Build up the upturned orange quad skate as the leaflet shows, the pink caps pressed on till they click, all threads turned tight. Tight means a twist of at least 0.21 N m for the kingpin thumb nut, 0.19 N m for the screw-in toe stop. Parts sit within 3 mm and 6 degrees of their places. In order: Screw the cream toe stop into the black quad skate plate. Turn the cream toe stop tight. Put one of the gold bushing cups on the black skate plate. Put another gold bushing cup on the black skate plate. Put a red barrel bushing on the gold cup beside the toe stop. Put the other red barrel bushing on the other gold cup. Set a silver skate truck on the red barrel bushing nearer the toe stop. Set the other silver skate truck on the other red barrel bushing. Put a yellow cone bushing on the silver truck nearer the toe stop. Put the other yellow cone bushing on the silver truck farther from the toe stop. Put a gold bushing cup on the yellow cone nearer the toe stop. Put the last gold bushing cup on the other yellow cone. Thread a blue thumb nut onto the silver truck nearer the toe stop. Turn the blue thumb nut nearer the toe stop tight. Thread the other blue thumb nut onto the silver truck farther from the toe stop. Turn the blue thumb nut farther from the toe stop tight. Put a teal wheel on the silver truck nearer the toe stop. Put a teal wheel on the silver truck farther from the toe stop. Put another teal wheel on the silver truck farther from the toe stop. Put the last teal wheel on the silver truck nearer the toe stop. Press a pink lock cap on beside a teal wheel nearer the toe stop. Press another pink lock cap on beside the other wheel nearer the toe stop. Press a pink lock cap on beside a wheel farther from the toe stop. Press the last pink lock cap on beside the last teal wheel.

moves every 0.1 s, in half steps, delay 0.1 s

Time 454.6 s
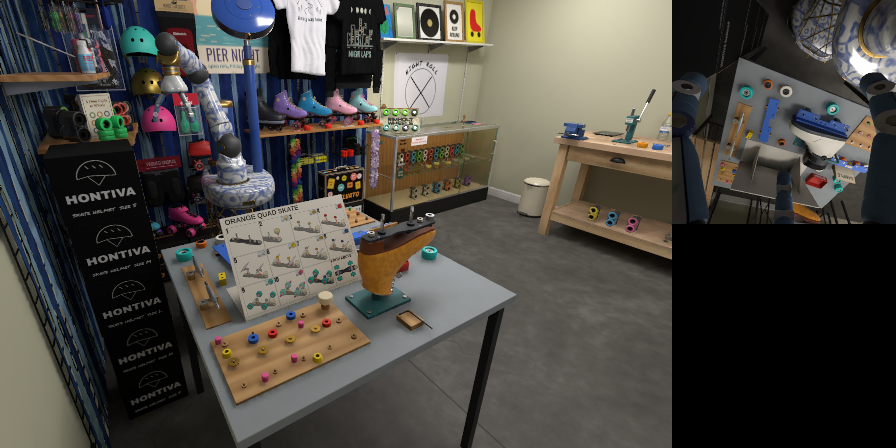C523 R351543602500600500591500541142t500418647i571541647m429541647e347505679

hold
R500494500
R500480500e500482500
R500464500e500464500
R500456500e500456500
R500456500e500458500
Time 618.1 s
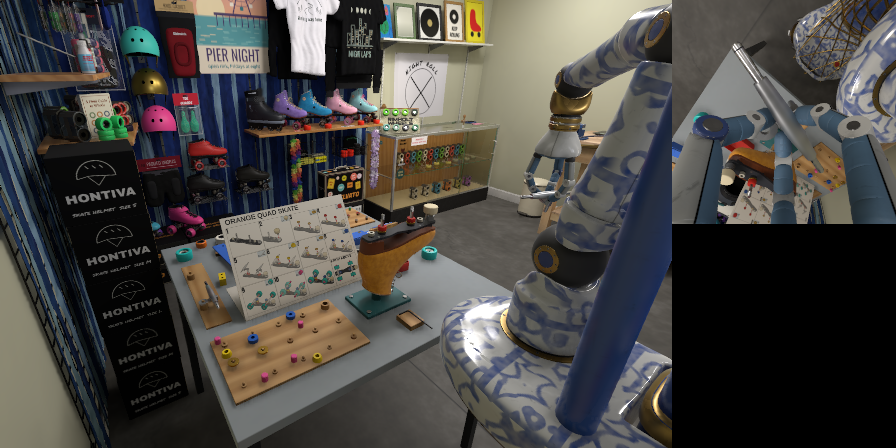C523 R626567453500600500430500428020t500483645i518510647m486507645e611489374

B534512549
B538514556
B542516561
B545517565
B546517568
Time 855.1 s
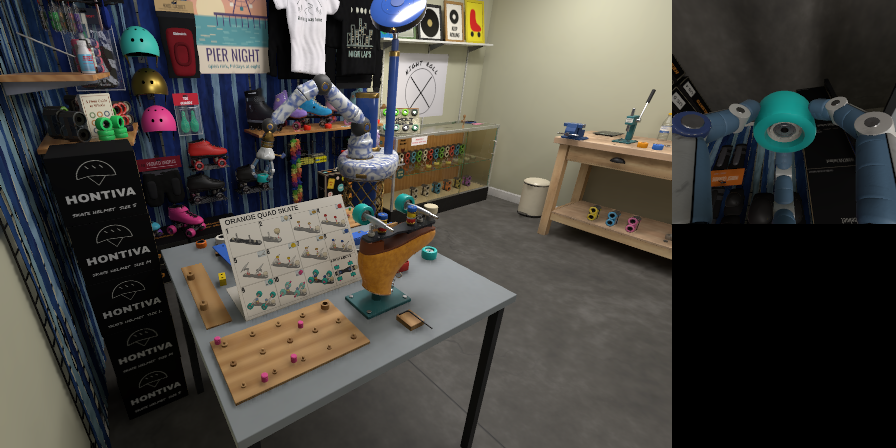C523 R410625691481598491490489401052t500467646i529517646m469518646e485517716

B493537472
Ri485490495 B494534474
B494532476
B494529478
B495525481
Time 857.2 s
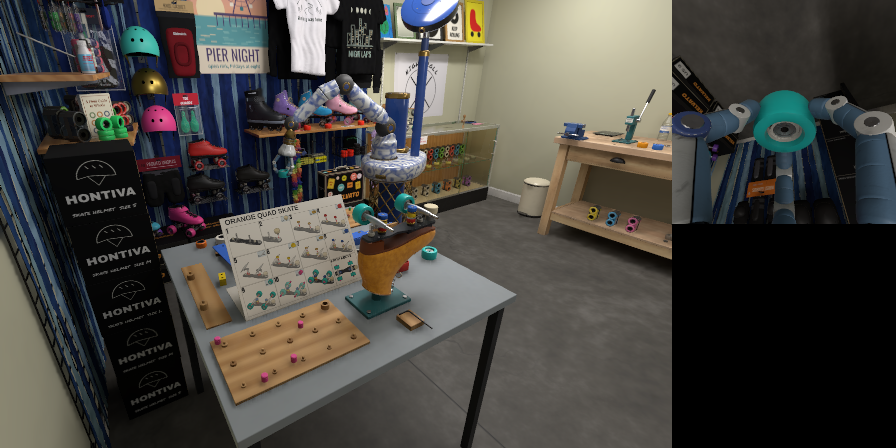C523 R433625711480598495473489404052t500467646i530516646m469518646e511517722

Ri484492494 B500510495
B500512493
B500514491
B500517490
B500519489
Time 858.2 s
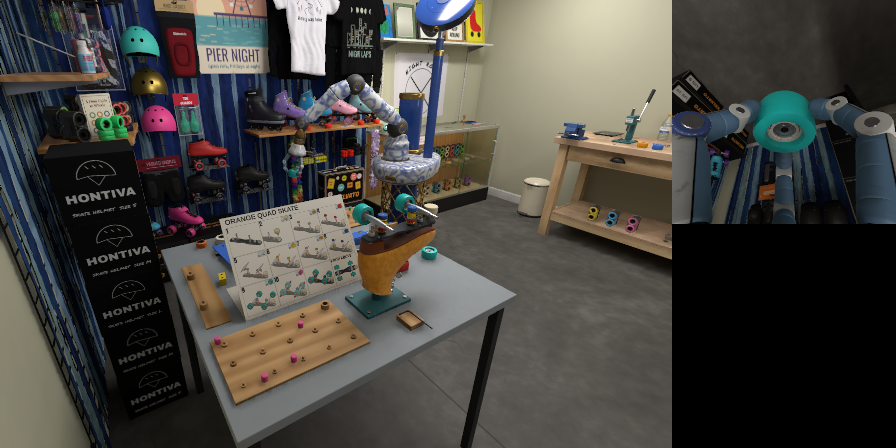C523 R446625714480598496465489407052t500467646i530517646m469518646e525517719

B500533481
B500535480
B501537479
B501539478
B500540477
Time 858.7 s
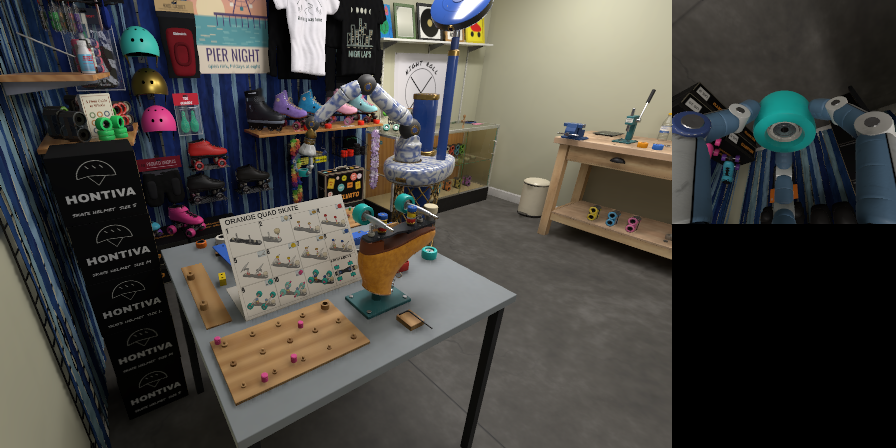C523 R460625715480598498458489410052t500467646i530517646m469518646e538517715

B500543475
B501545474
B501546473
B501548473
B500549472
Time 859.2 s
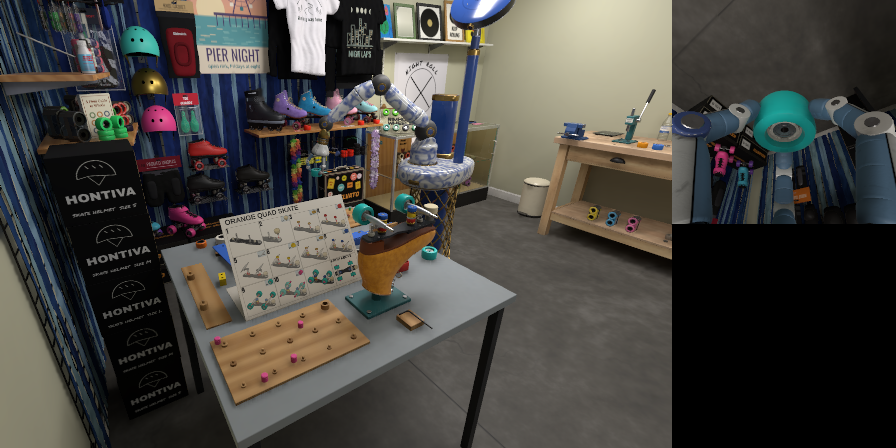C523 R478625716480598500450489414052t500467646i530517646m469518646e555517709

B500551471
B501553470
B501554469
B501555468
B501557468
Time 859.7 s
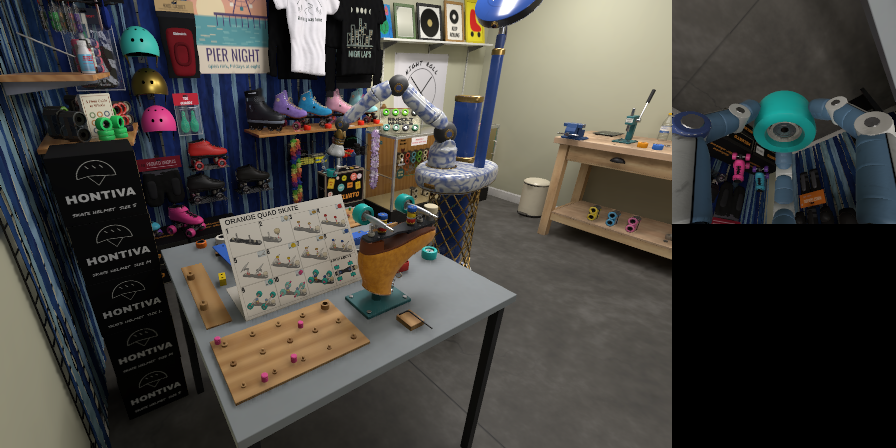C523 R499625715480598502440489420052t500467646i530517646m469518646e575517699

B501558467
Ri485490495 B501558467
B502559466
B502560465
B501561465
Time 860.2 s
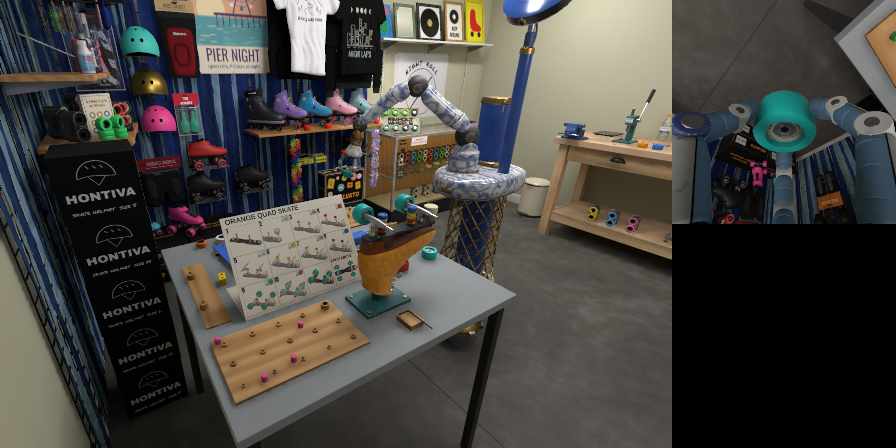C523 R522625711480598505431489429052t500467646i530516646m469518646e595517685

B501562465
B501562465
B502563464
B502564463
B501563464
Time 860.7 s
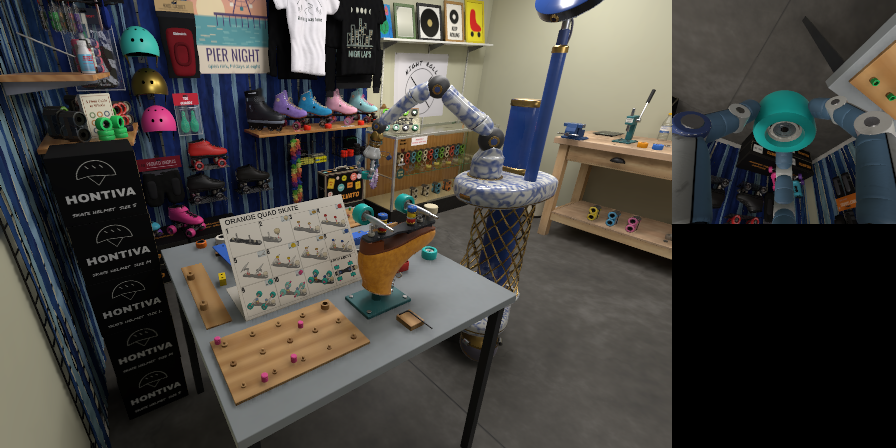C523 R546625703481598507422489439052t500467646i530516646m470518646e614517668

B501564463
B501564463
Ri484491494m515490495 B502564463
B502564464
B501564464
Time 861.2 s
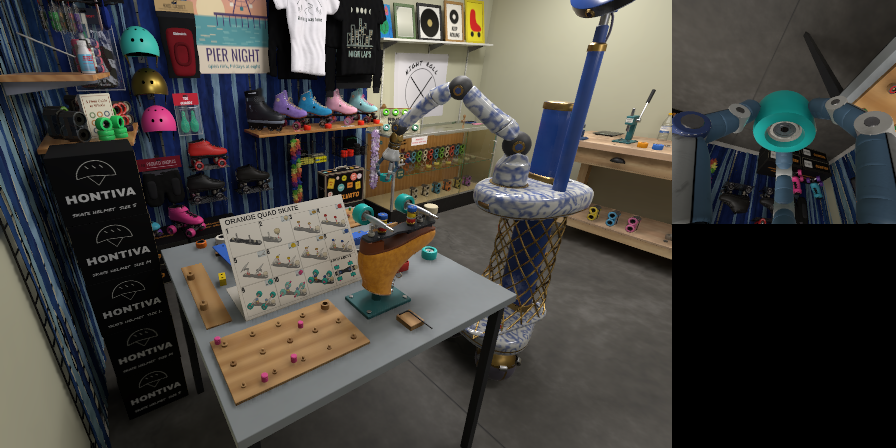C523 R569625692482598510414489450052t500467646i530516646m469518646e632517648

B501563464
B501563464
B502563464
B502562464
B501562465
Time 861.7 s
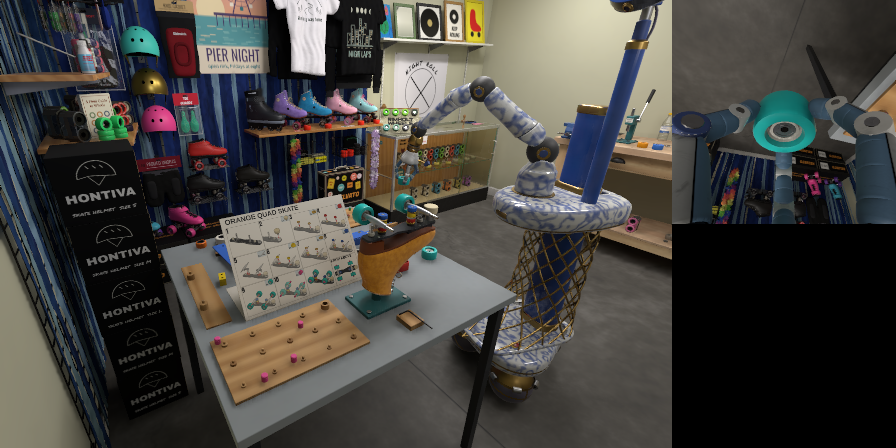C523 R590625678484598512408489462052t500467646i530516646m469518646e646517625

B501561466
B501560466
B501558466
B501557467
B501557467
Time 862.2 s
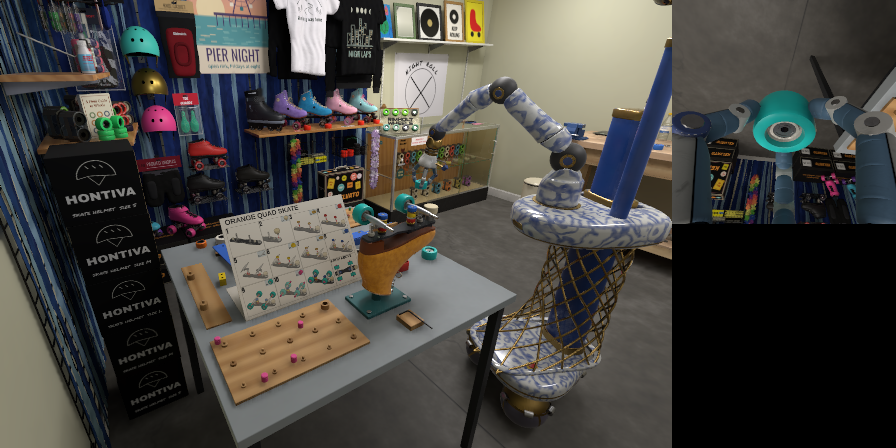C523 R608625662485598515404489475052t500467646i530516646m469518646e657517602

B501556468
B501555469
B501553470
B501552470
B501550471
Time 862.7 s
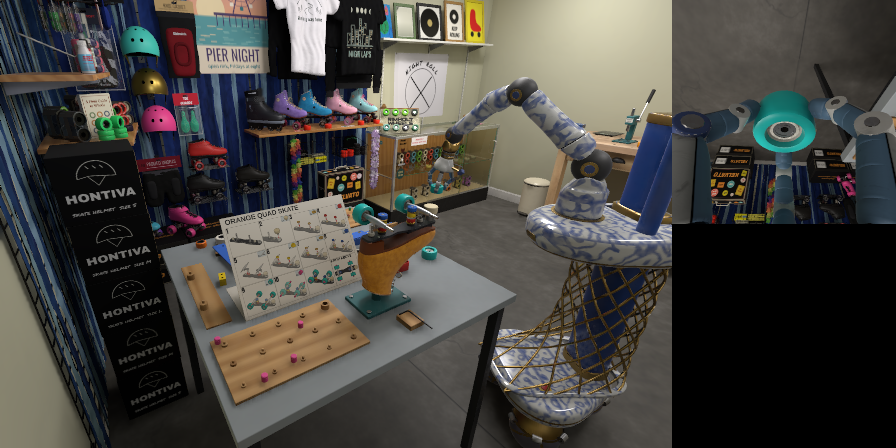C523 R622625645487598516401489486052t500467646i530516646m469518646e664517580

B501548472
B501547473
B501545474
B500544475
B500542477
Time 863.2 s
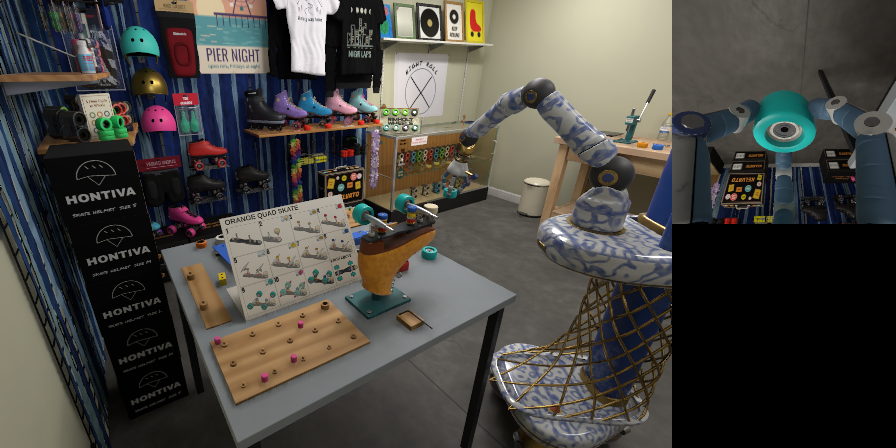C523 R633625630489598517401489497052t500467646i530516646m469518646e668517560

B500540478
B501537478
B501535479
B500534481
B500532482
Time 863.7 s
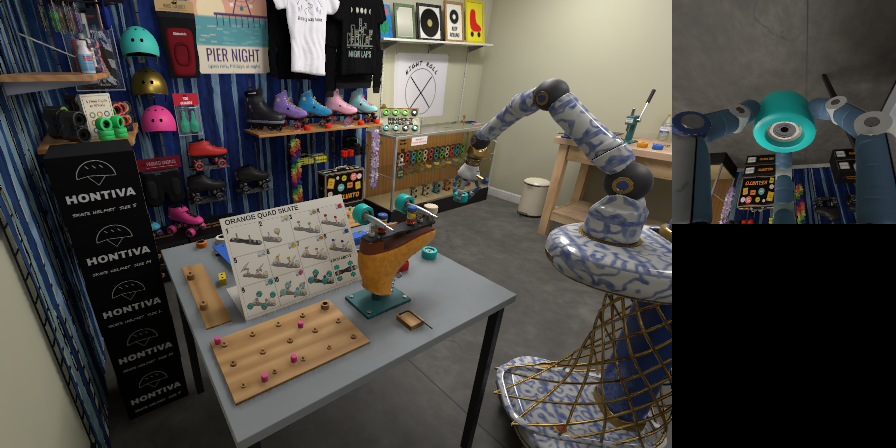C523 R640625617491598518401489505052t500467646i530516646m469518646e669517544

B500529483
B500527485
B500525486
B500522487
B500520488
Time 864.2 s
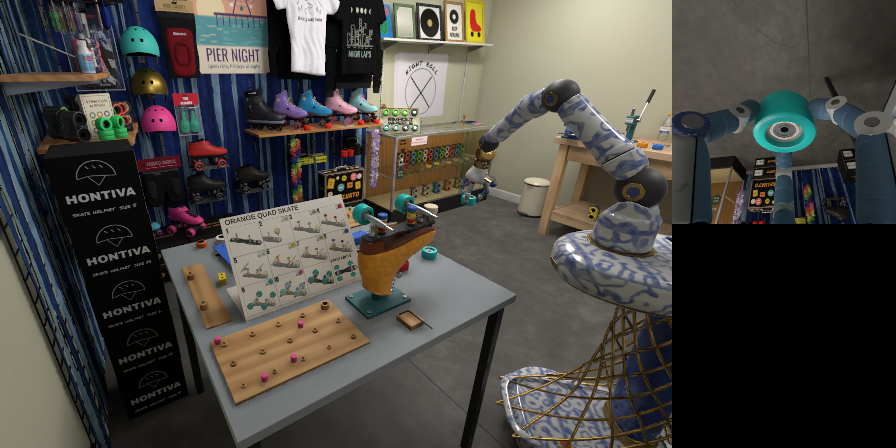C523 R645625607492598519401489511052t500467646i530516646m469518646e670517532

B500518490
B500516491
B500513493
B500510494
B500508495
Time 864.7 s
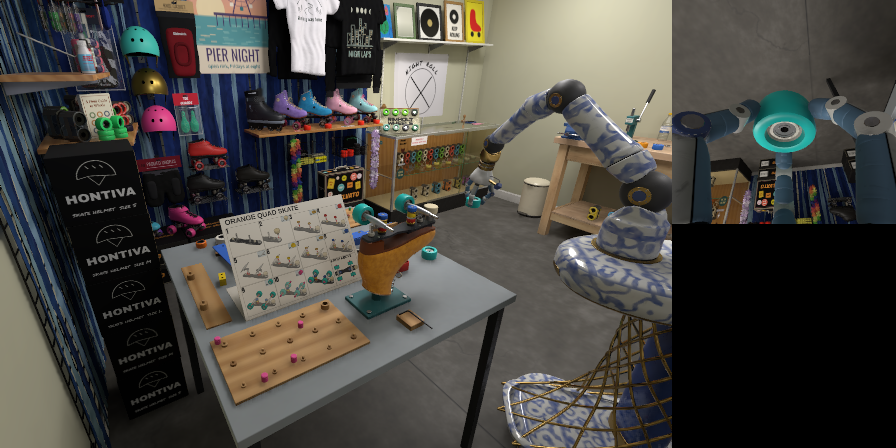C523 R648625601492598519402489514052t500467646i530516646m469518646e669517525

B500506497
hold
B500501499
hold
hold
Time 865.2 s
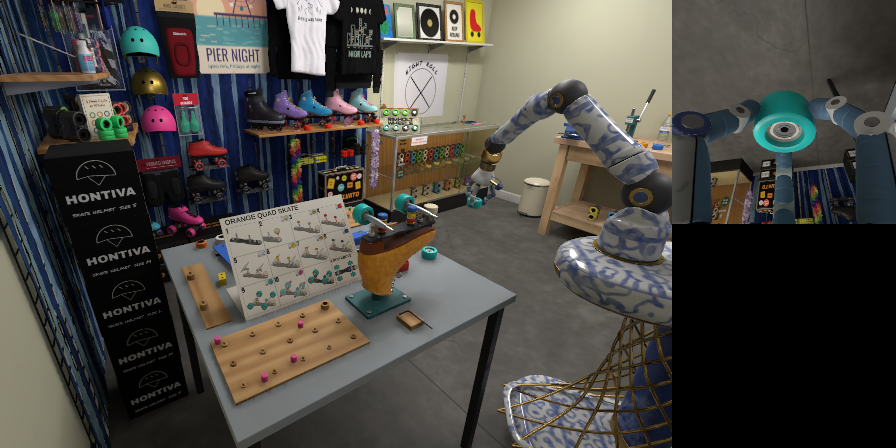C523 R648625600492598519402489515052t500467646i530516646m469518646e669517523

hold
hold
R493496484
R485492462
R472488437
R463484417
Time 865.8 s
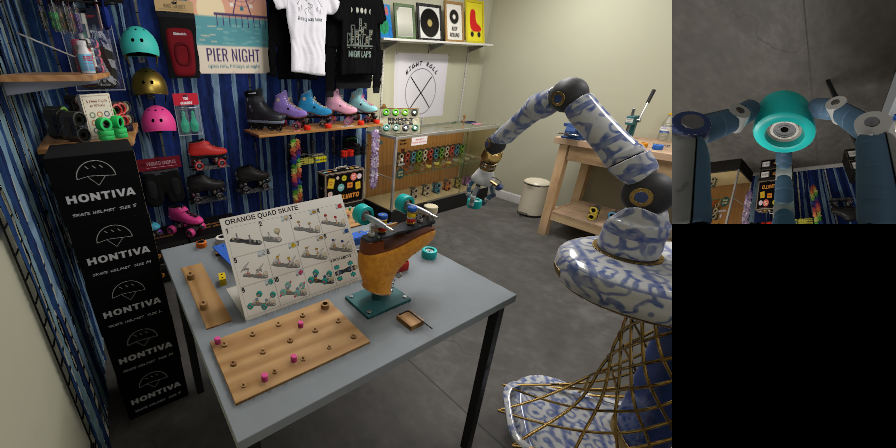C523 R647624596492598519402489515052t500467646i530516646m469518646e669515520

R455478399
R452474389500498500500
R450470386502492500500
R450466386504488500500
R450462386504484500500
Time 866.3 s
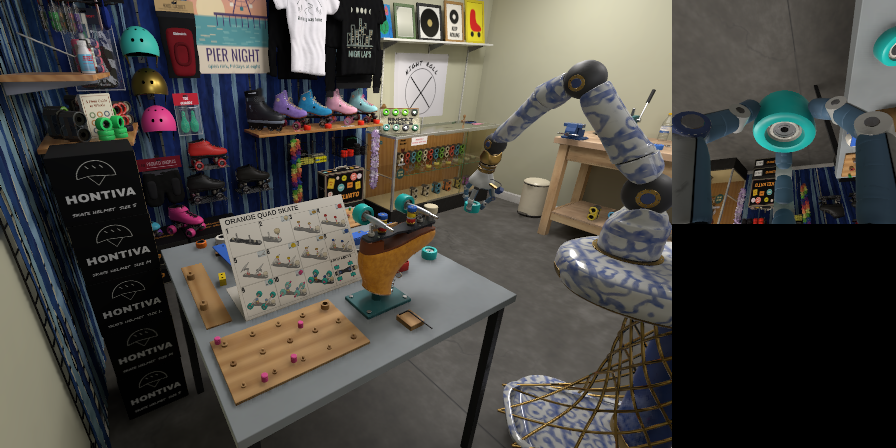C523 R634618570491597521401489513052t500467646i530516646m469518646e666504501

R450460386506482500500
R452456387508478500500
R452452389512472500500
R453448391514468500500
R451446392516464499500
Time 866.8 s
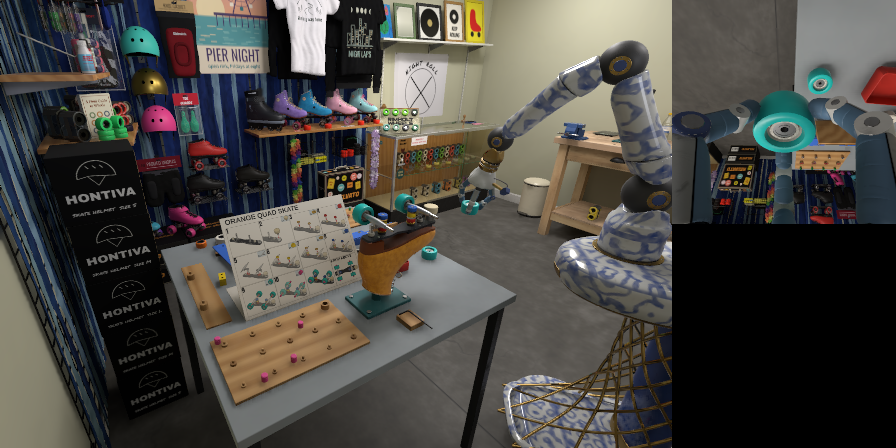C523 R619607540487595527401489493052t500467646i530516646m469518646e672495480

R453444395520458497500
R453444395524452495500
R451442396530446495500
R449444396538442493500
R447450394546434489500
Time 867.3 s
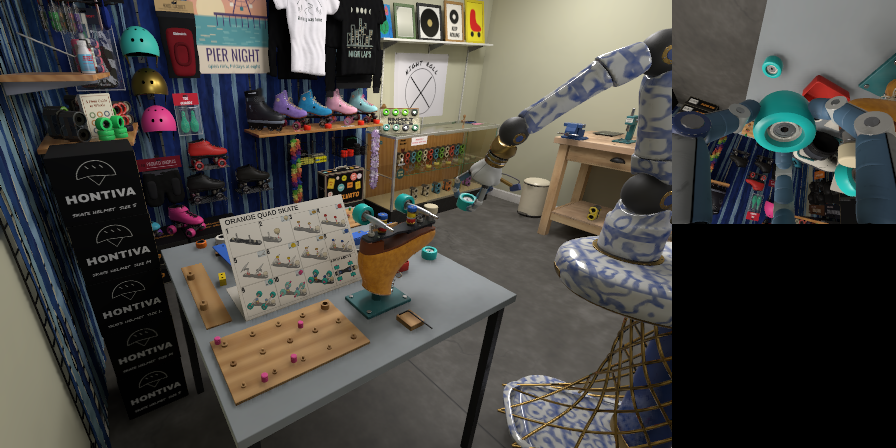C523 R605592511476589539413498451052t500467646i530516646m469518646e684490468

R443460394552430484500
R439472394559428478500
R435484394565430476500e454520435
R431500394567434472500
R431512396569440470500i484492495
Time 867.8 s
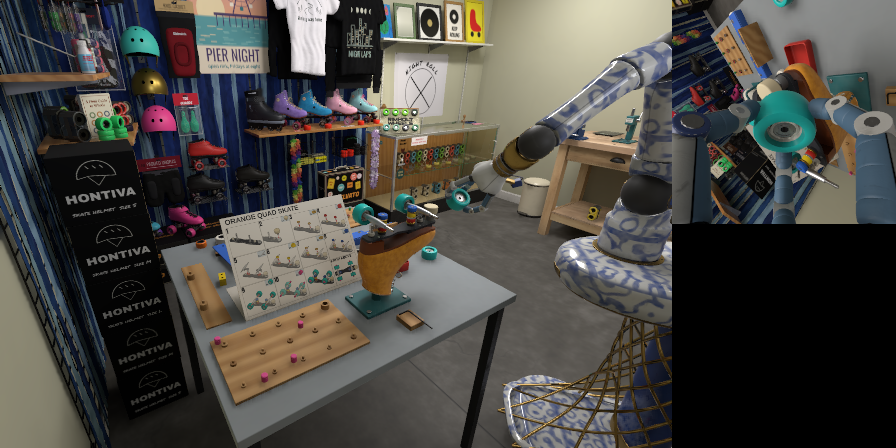C523 R587582484459570559462546420052t500467646i530516646m469518646e679493457

R427524400571446468500
R425536402571452468500
R423546408569460468500
R421550416567466468500
R418554429565470466500
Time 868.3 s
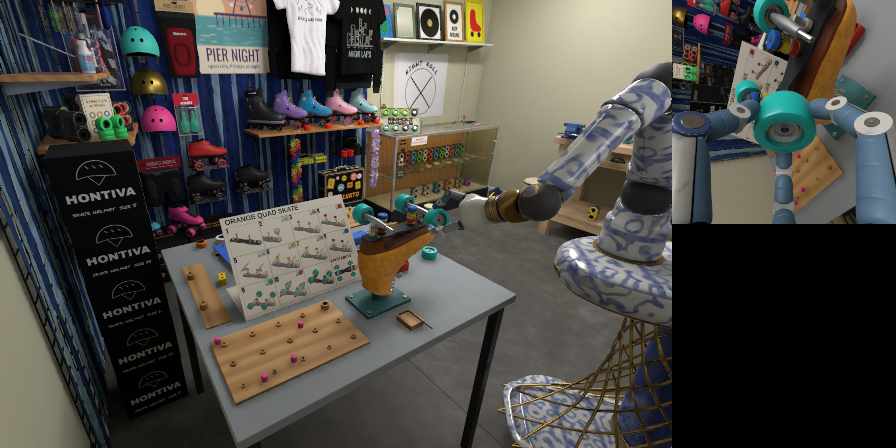C523 R565588457446542573519591462052t500467646i530517646m469518646e658510434

R418554447563474468500
R431542478553482474500
R448526506537488483500
R472512515518494491500
R490504510506498498500
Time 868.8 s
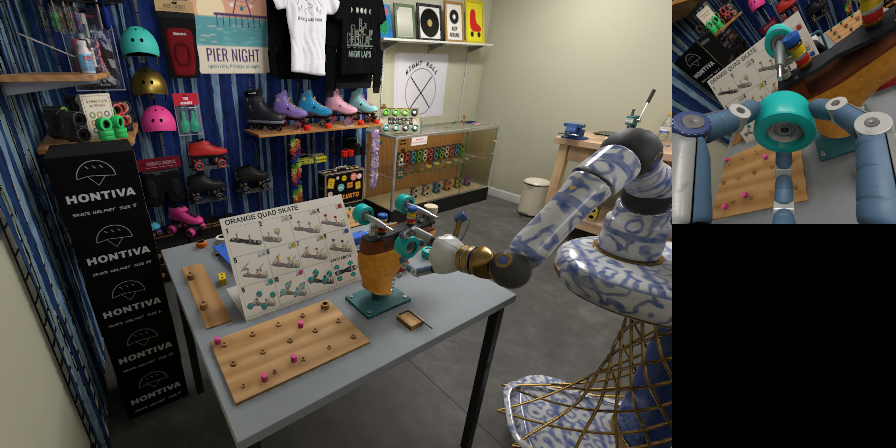C523 R545599446440519578548587515052t500467646i530517646m469518646e643537422

hold
R500498502
R500496504
R500488512
R501478520502502502500
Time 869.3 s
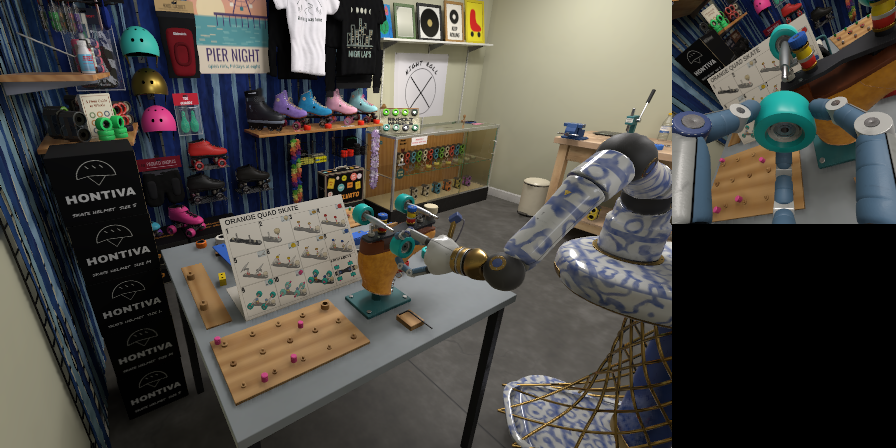C523 R544599447440518578548586518052t500467646i530517646m469518646e642538422

R501474524
R499476524502504500500t499513496i485490495m517490495
R495484524
R491494520
R491500516
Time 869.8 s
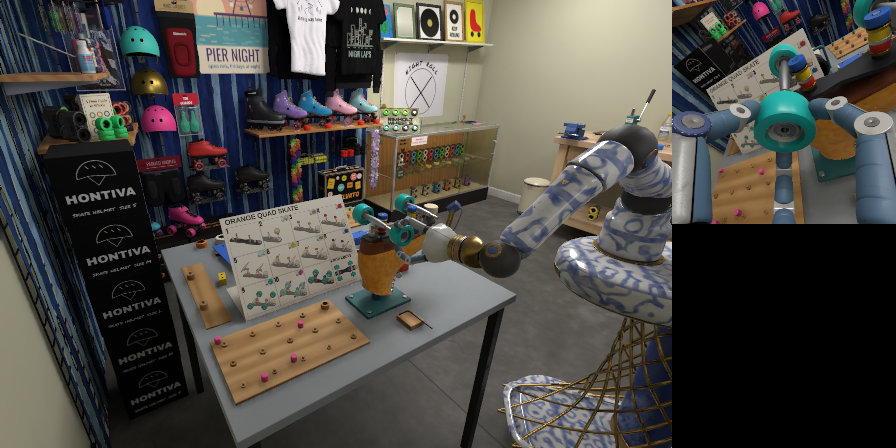C523 R544594453441516579548586518052t500467646i530517646m469518646e642535424

R490502512
R492502508
R492504506
R494504506
R494504506
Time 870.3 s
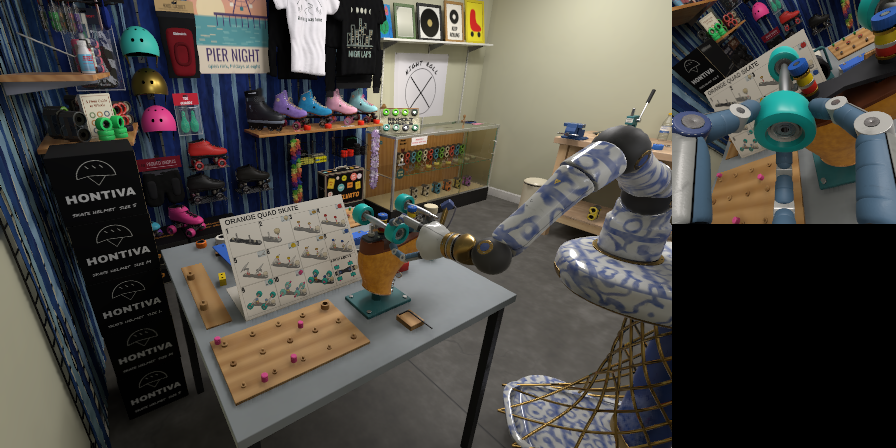C523 R541594456441516579548586518052t500467646i530517646m469518646e641536425

R496500506
R498498506
R498498504
hold
hold
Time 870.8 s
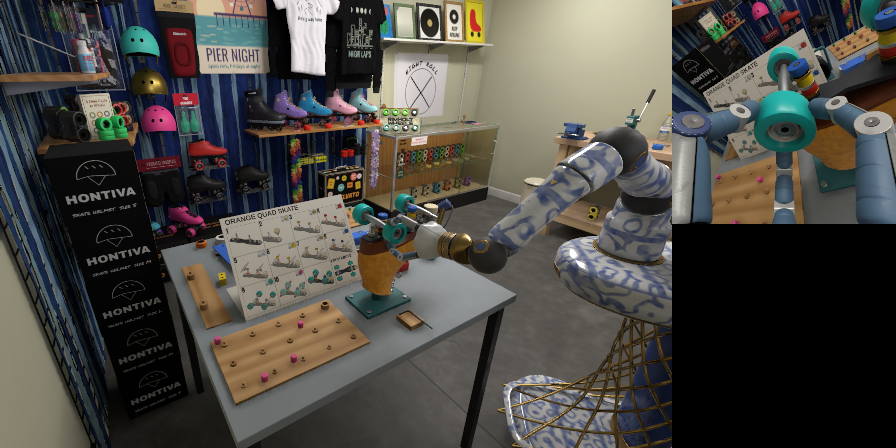C523 R540595458441516579548586518052t500467646i530517646m469518646e640536426

hold
R494498510
R489498520
R485498524
R487498520
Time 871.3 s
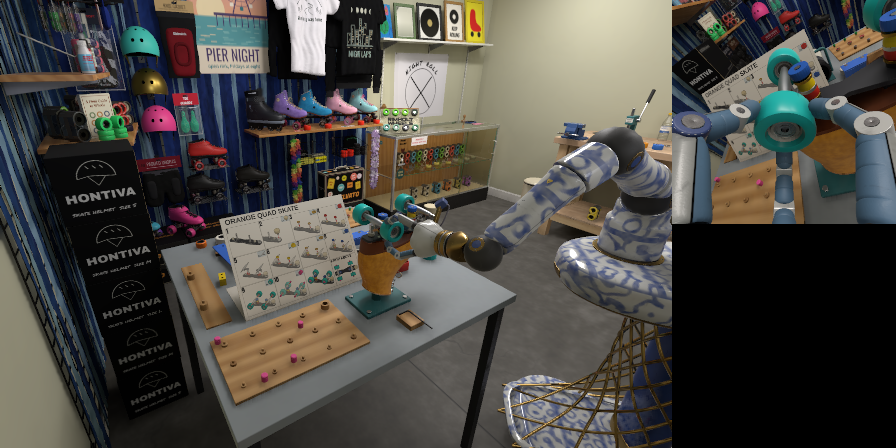C523 R539595461441516579549586518052t500467646i530517646m469518646e640537427

R492498514
R496498508
R498498504
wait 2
Rt500506498i492495498m509494498
R500500500t500499500i499500500m501500500
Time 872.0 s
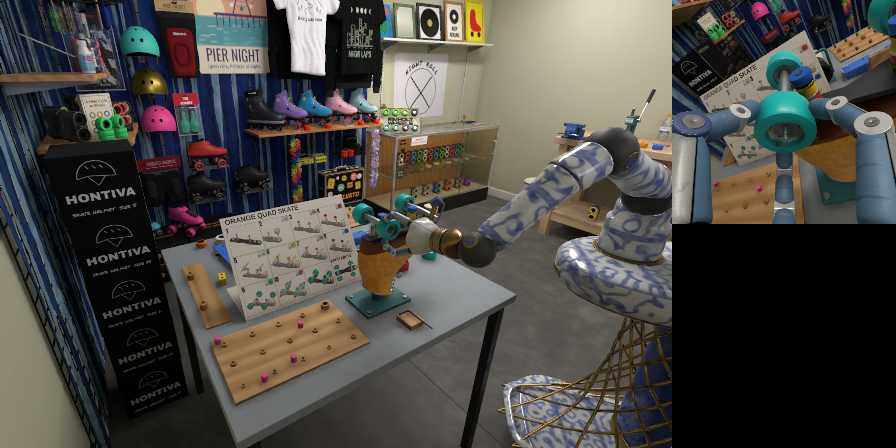C523 R537595463441517579549586518052t500468646i530517646m469518647e638537428

Ri501500500m499500500
Rt500499500i501501500m499501500
Rt500498500i502501500m499501500
R502498498t500497500i502501500m498501500
R512498486t500491500i507504500m493504500
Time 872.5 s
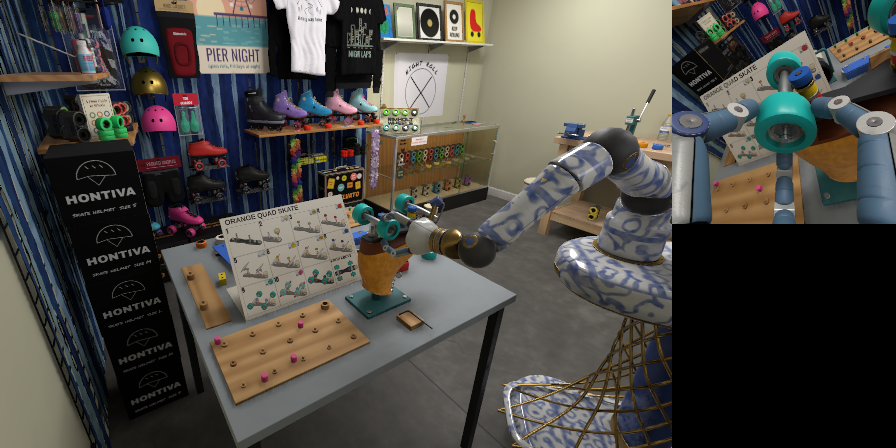C523 R537595463441516579548586518058t500465646i532518647m467520647e638537428

R523498469498500500500t500490500i507504500m492504500
R541494453490500498500m494503500
R558486450480502497500i503502500m498501500
R566470488468506493500
R563454538460508491500
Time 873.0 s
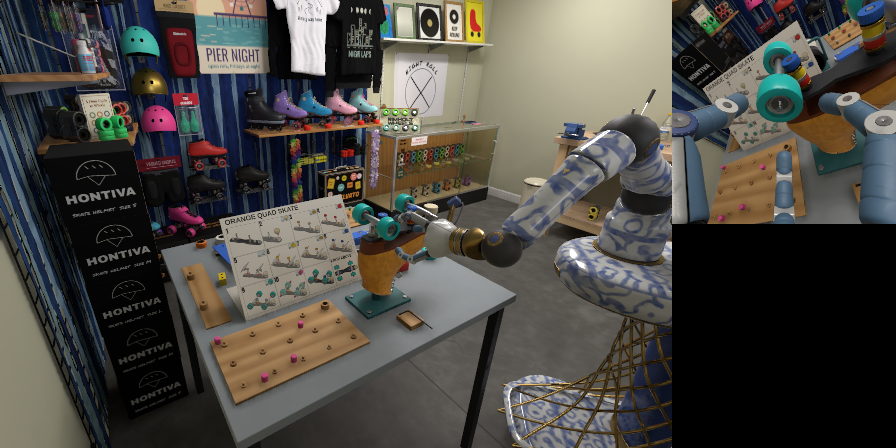C523 R547593453442526577550586509075t500455646i539522647m460524647e644531426

R556450572456508489500
R551450588458510489500
R545452595460512489500
R541456599462512487500
R537460603462512487500
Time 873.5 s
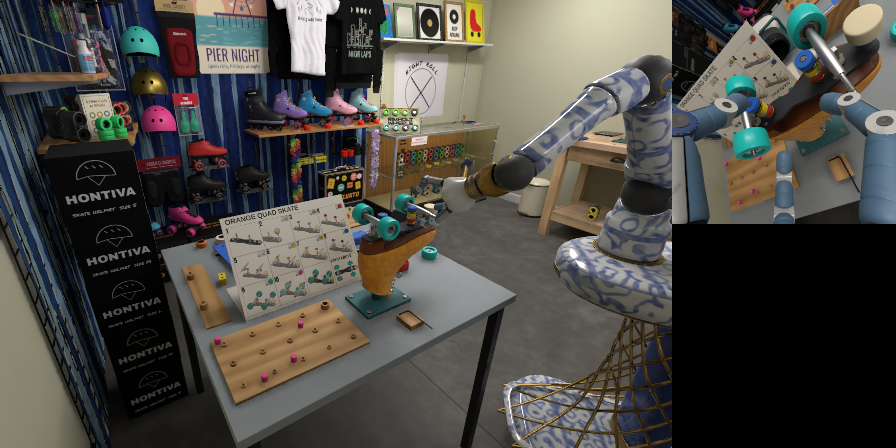C523 R562581474451558566555579472076t500454646i539523647m460524647e659504446

R537464605464512487500
R535470609464514487500
R535478609466516487500
R534486611466516485500
R534496611466516485500
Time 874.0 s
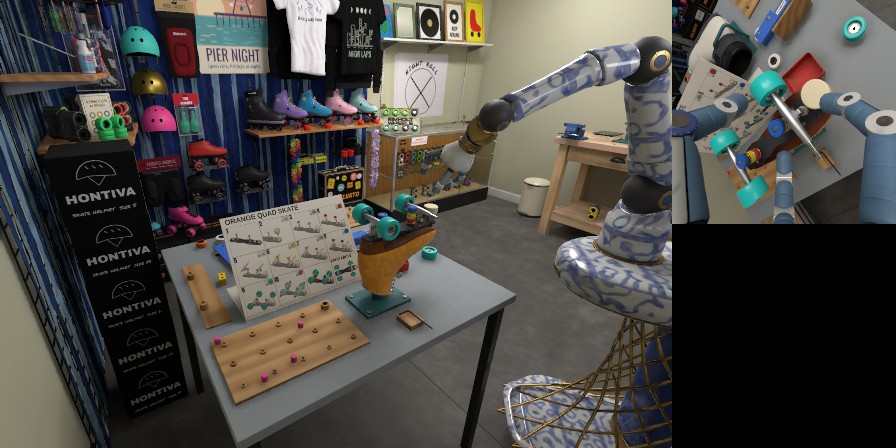C523 R574574502466581547556558441076t500454646i539523647m460524647e671495466

R534510613466516485500
R534526613467516483500
R529548607469516483500
R527568601469516483500
R525588589473514483500e444546564
